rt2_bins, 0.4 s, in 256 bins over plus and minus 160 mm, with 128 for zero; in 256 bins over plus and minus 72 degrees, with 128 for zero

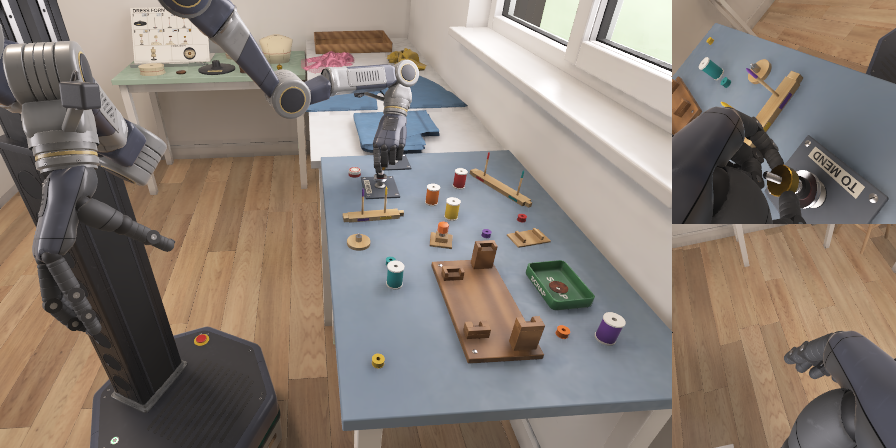R 347 -274 254, 52 20 -83, -15 -94 -32, 96, tips 15 -12 123, 21 106 124, 4 106 125, -13 107 122, -28 104 102. L 415 454 56, 0 -1 -100, -10 99 -1, 11, tips 18 -29 106, 18 -65 107, 7 -45 63, -10 -42 56, -22 -42 50. Base. Camera 713 -522 591, -33 75 -57, 92 40 -1

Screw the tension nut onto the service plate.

0 128 128 128 128 128 128 0 128 128 128 128 128 128 128 128 128 128 128 128 128 128 128 128 127 128 128 128 130 235 128 137 132 126 119 132 128 128 128 128 128 128 128 128 128 128 128 128
